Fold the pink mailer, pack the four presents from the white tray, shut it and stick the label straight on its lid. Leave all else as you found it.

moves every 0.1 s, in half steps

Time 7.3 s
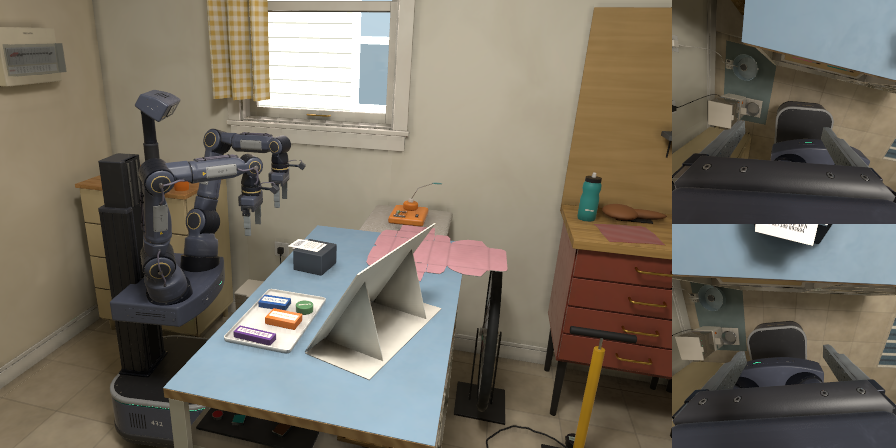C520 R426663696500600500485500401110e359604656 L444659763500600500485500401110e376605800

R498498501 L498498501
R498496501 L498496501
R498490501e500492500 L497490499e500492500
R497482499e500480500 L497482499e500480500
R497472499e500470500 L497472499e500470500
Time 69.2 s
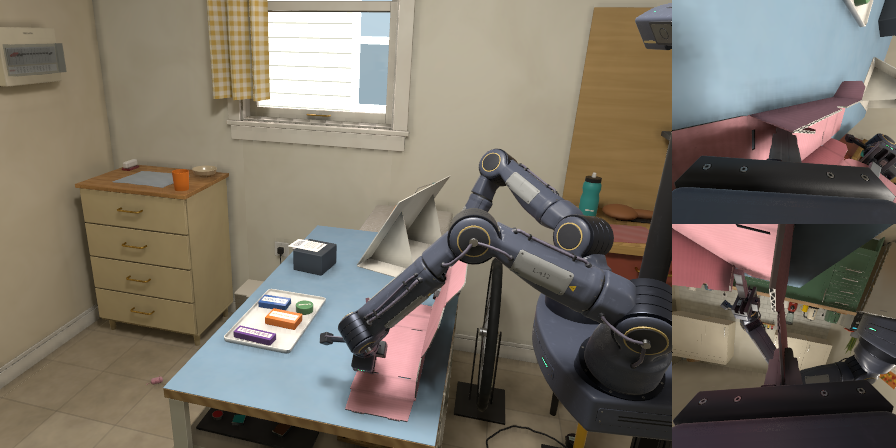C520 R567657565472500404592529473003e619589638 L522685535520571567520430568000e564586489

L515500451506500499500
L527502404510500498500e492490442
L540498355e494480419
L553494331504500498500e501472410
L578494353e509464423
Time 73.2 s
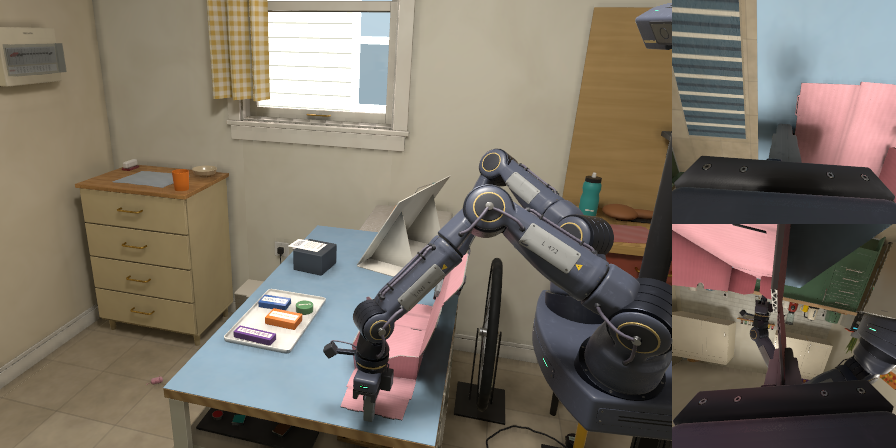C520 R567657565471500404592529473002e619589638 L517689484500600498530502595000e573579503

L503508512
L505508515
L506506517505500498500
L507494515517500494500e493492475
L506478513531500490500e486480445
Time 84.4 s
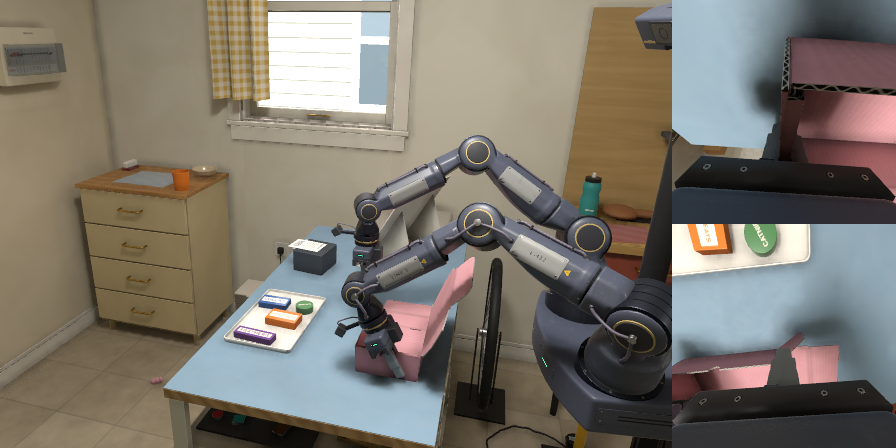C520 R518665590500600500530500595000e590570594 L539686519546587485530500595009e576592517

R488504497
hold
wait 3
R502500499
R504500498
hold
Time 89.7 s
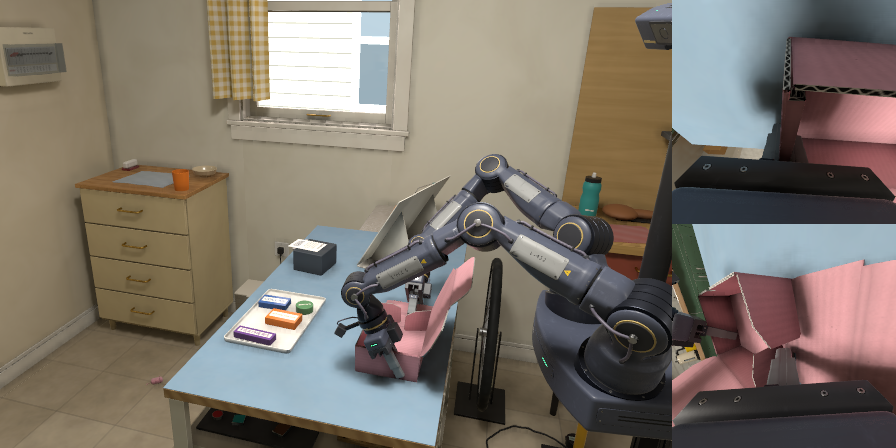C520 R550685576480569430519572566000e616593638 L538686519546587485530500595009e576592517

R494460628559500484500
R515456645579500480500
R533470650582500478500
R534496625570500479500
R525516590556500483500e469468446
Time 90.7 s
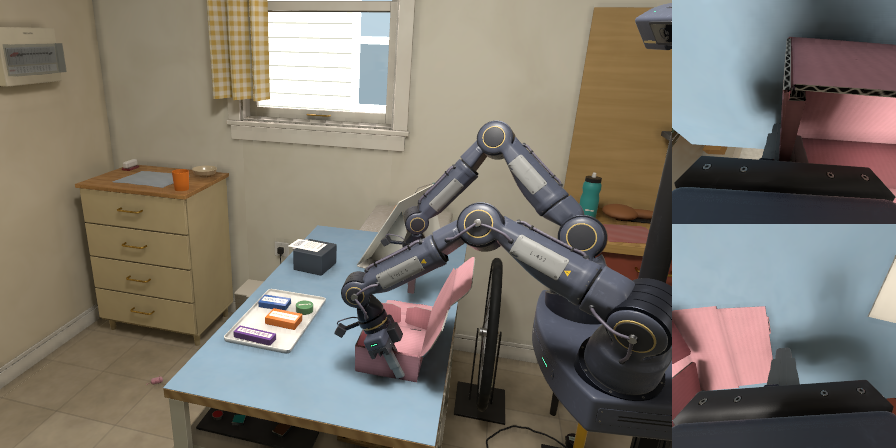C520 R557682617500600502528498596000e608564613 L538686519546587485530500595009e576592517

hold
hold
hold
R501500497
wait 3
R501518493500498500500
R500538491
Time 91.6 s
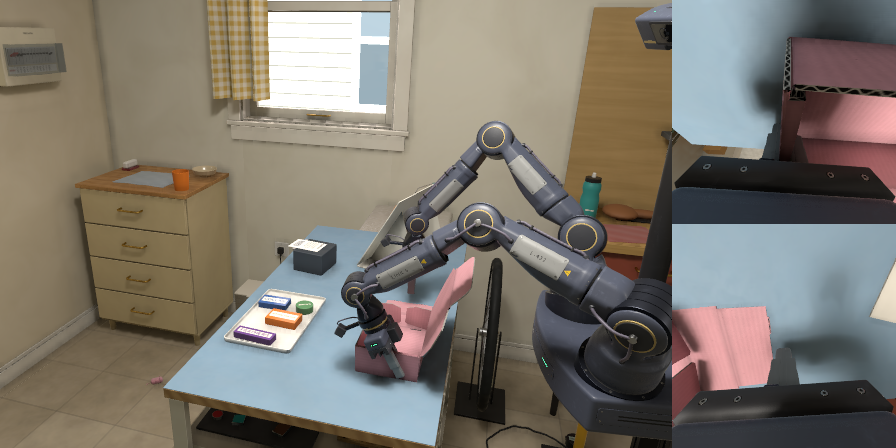C520 R557683616501600502528498596000e607565613 L538686519546587485530500595009e576592517

R500540489
R498530490
R497516488
R498506486
R497508484
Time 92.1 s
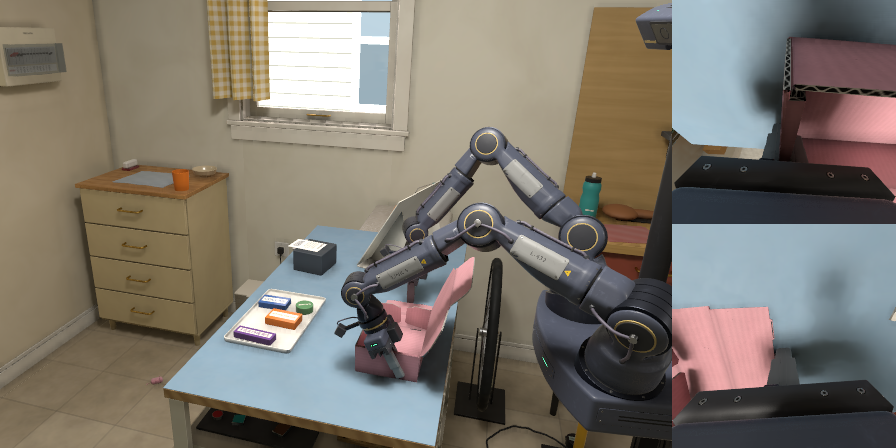C520 R556689615501600502527498596000e603568613 L538686519546587485530500595009e576592517

R498506481496500500500
R498492481484500503500
R499476483470500507500
R496458482461500511500
R492454473459498512500
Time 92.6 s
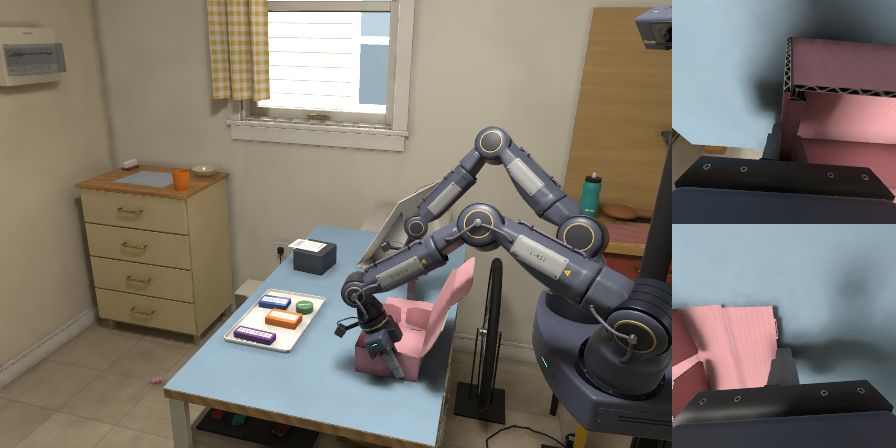C520 R556686613497599486527514595000e610569620 L538686519546587485530500595009e576592517

R489466461462498513500
R488482453466500511500
R488492448471500509500
R489492446476498506540
R491474456488500503540
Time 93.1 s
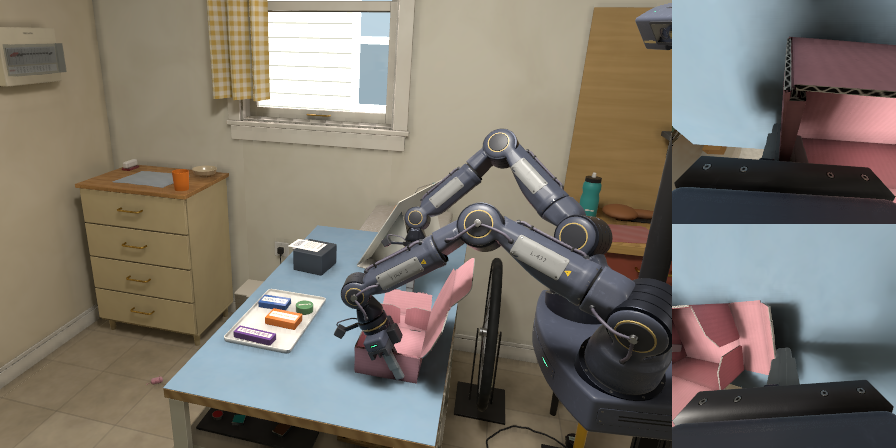C520 R553680604489592461524540588000e617573628 L538686518546587485530500596009e576592516

R495452465496500500540
R501438462496500491540
R505440458494500483540
R508450450492500477540
R510462439492500473500
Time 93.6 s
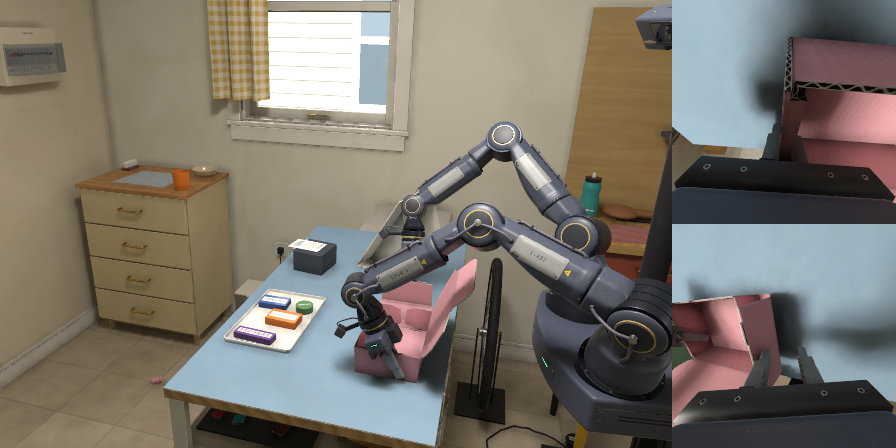C520 R553667595498590457529542586044e617567623 L538686518546588485530500595009e576592516

R509480428491500471500
R508494420491498471500
R510508425492498473500e451530485
R510518434492500473500
R513528446492500473500
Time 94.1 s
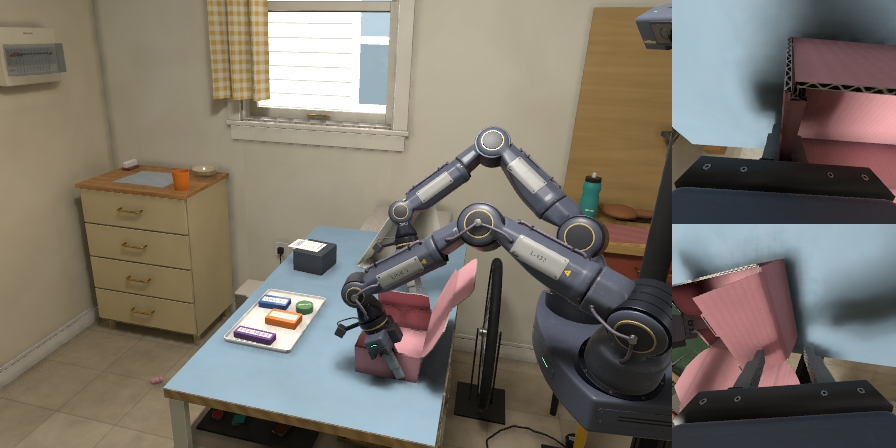C520 R555666577520585451539539583055e606571618 L538686519546587485530500595009e576592517

R513534455493500475500
R514540463494498476500
R513542470497498479500
R498540486510492484500
R483536497524484489460
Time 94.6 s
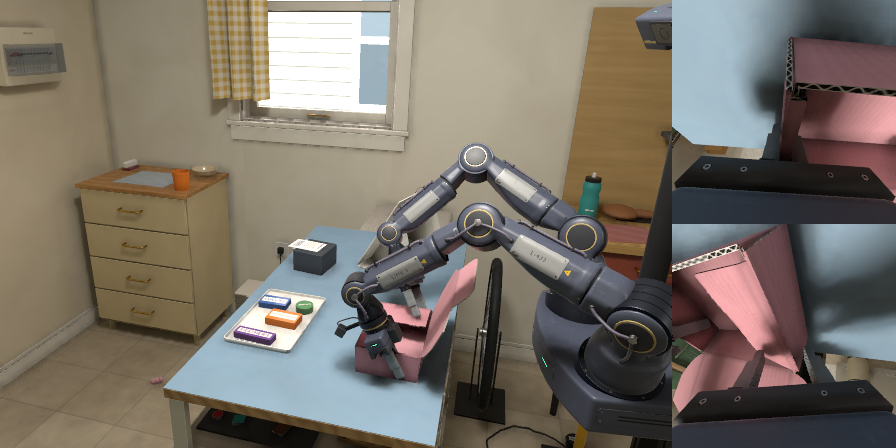C520 R557676569537578449545533583055e595581614 L538686519546588485530500595009e576592517

R485530500532480492460
R496524502533480491460
R509516509532480492460
R508514512528482494490
R507510510518486496490
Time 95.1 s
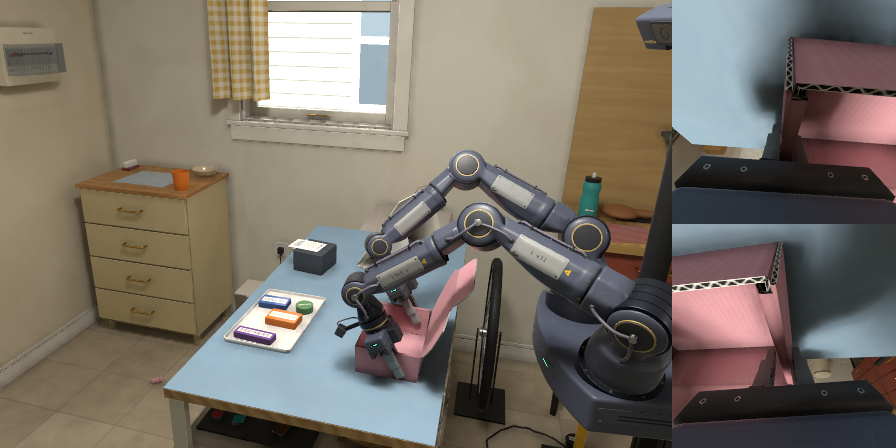C520 R556680572550584480530505595022e586582600 L538686519546588485530500595009e576592517

R506508513511492500490
R506506513504496500490
R504502509503500501471
R505498506502500499500
hold
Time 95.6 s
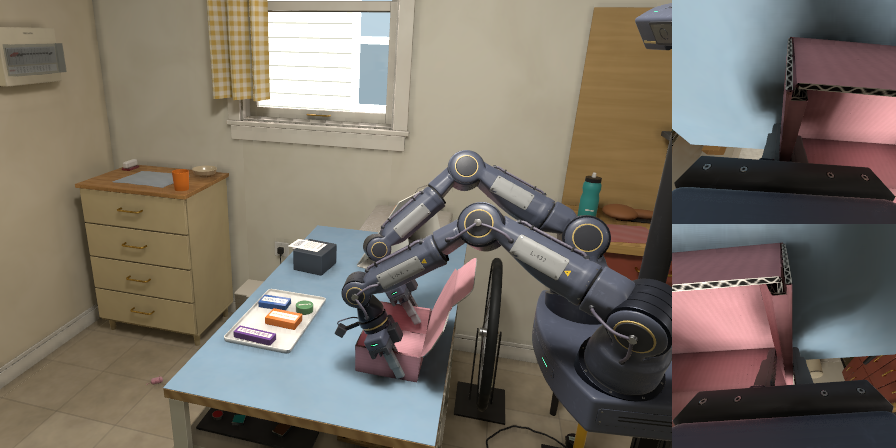C520 R556681573551585484527502596019e585582599 L539686519546588486530500595009e576592517

hold
R503502503
hold
hold
hold
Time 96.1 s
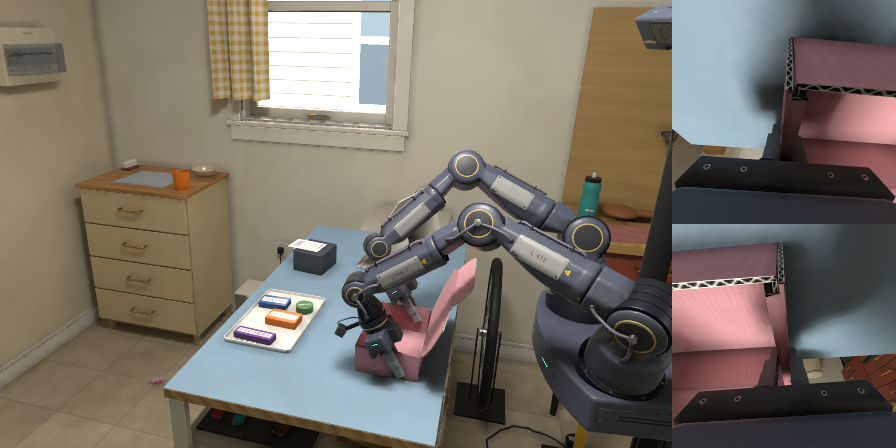C520 R556681573551584484527501596013e585582599 L539686519546588485530500595009e576592517

R502500499500500500500
hold
R501500497
hold
hold
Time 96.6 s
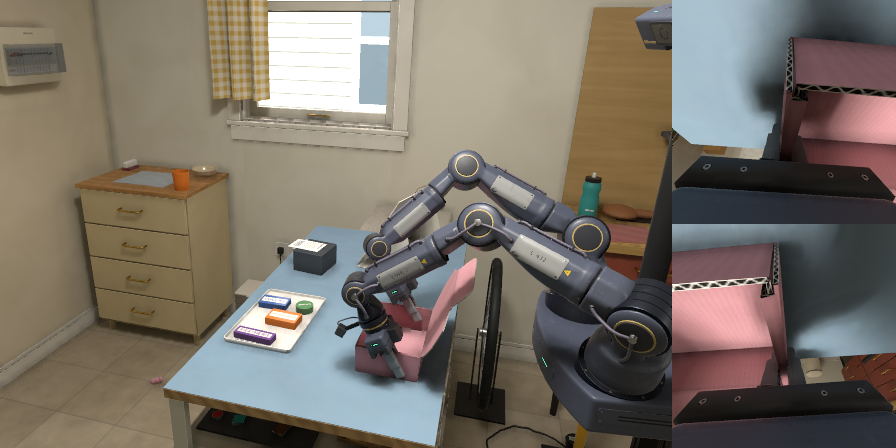C520 R557680574552584485527501596009e585582599 L539686519546588485530500595009e576592517

R499500494498500501523
hold
hold
hold
hold
hold
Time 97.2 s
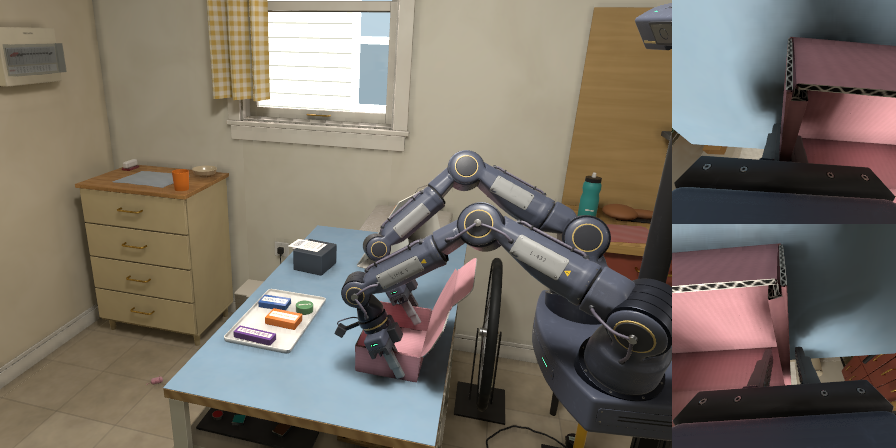C520 R556681573552584484527501596032e585582599 L539686519546587485530500595009e576592517

hold
hold
R502502499501500502484
R503508501503500501500
R503508501504498500468
R503502501
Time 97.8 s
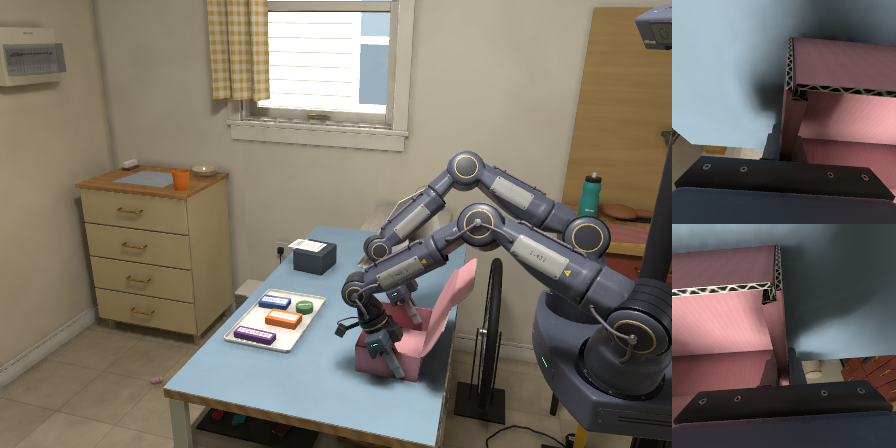C520 R557682574551585486527500596010e585582599 L539686519546588485530500595009e576592517

R501496497
R501496497
hold
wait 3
R502510499501498502508 L512510497497502488508
R501520502
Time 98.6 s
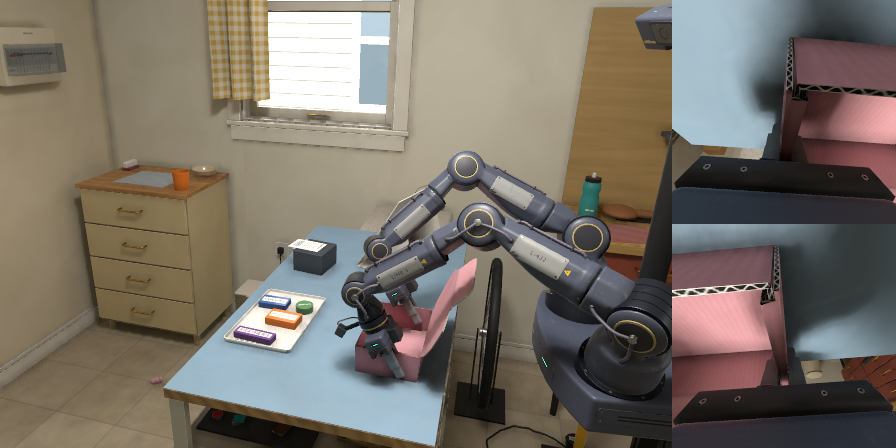C520 R557682574551585485527500596009e585582599 L538686519546588485530500595009e576592517

R501526502 L512510497495502489500
R501530502504498500508 L511510495493502490500
R503528503510498498500 L511512495487500491500
R503522503514498496500 L511512495483500492500
R505522502515498493508 L511516495481502493508
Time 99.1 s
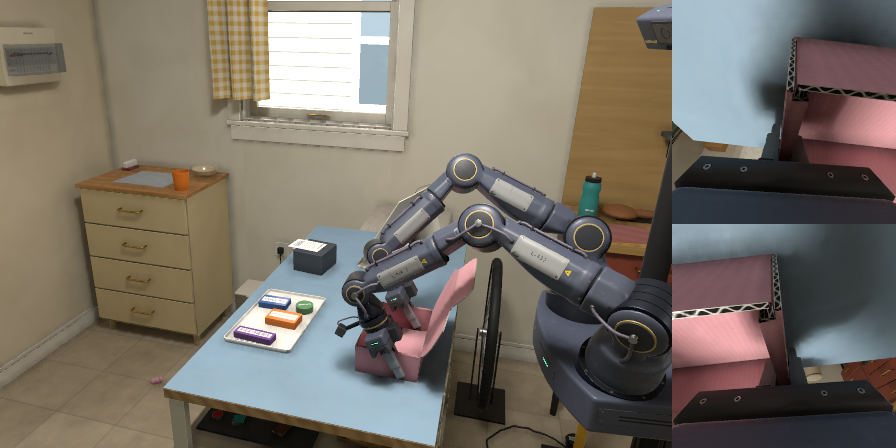C520 R556685574550586490528495596011e583584597 L538686519545587482529505596011e576593518

R505524502516498493508 L511520495480504494508
R507524501514496492508 L511522495481504493508
R507524501511496491508 L511524495483506492508
R508524499508494490508 L511526495486506493508
R508522499506494489508 L512524497490506492508
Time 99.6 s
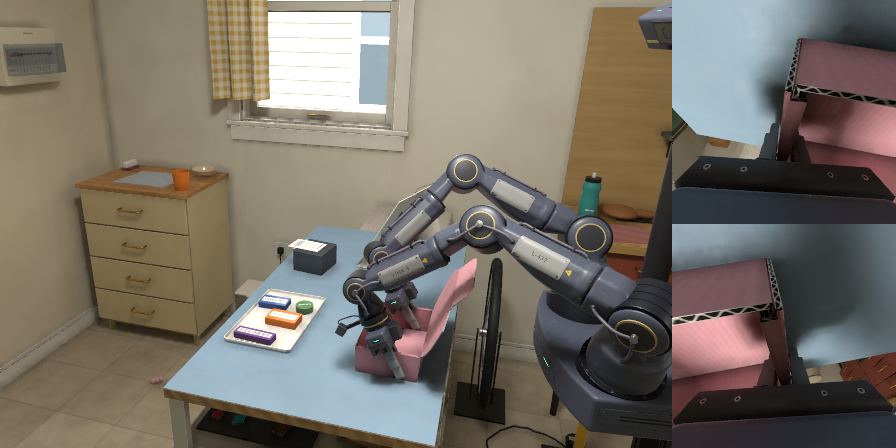C520 R556686575550587495530488595015e582583594 L538686518544587477527512596015e577594519

R508522499504494489508 L512524497491506491508
L512524497
R508520499501494488500
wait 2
R509508496488494492490 L517512499507504486490
R508496494476494495515 L522500501519500483500
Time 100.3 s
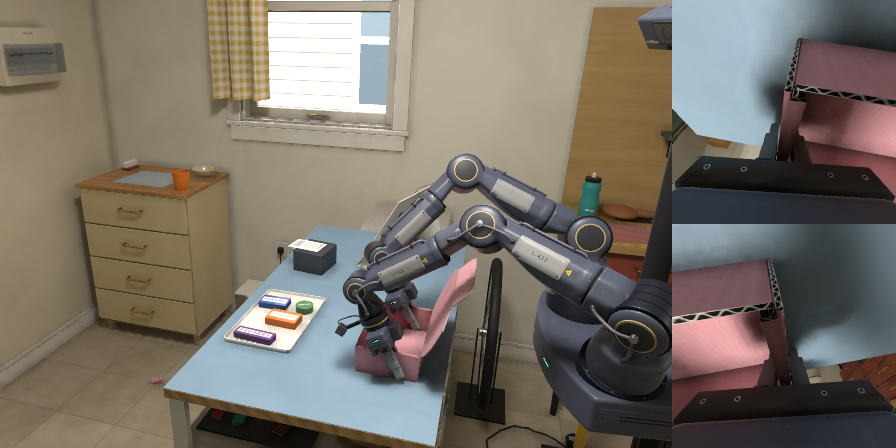C520 R556686574548587493529491595014e583583595 L538686519544587479528509596014e577593519

R508494494478496495500 L522498499516498482493
L516500497505498487487
hold
hold
hold
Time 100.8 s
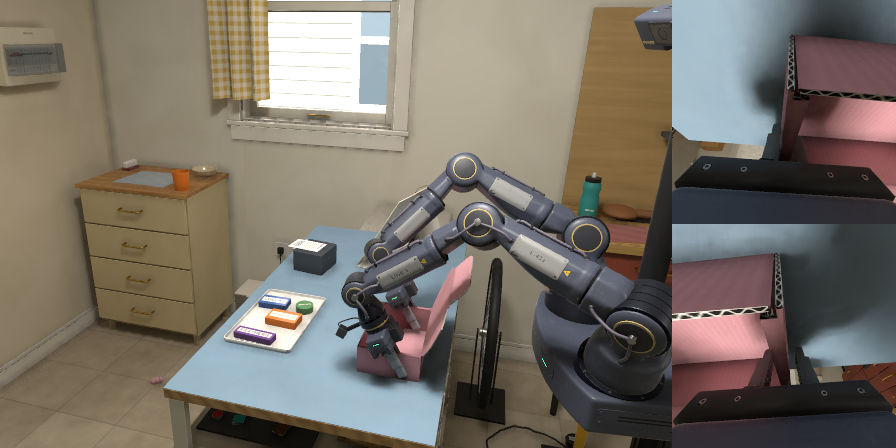C520 R556685574549586486527500596030e584583599 L540686519548586486528500596009e576591516

R503494501
R489450505
R473400514 L507502492499502494500
R474372525501494502500 L502486479499520494500
R486372537502490504500 L492468464498538495500
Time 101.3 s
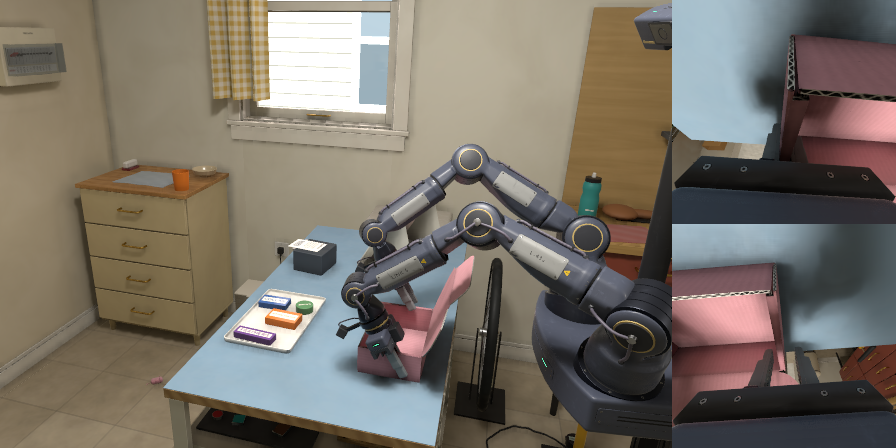C520 R552669577550586487526500597030e588576598 L540685517549585483532500595009e576591516

R501372550503484507500e548438514 L484456459499550498500
R514378564505480511500 L480456461500556500500
R522388578505478511500 L478458466500564500500e523480516
R527400589505478511500 L478462470500570500500
R529424608507470516500 L477462478500578500500
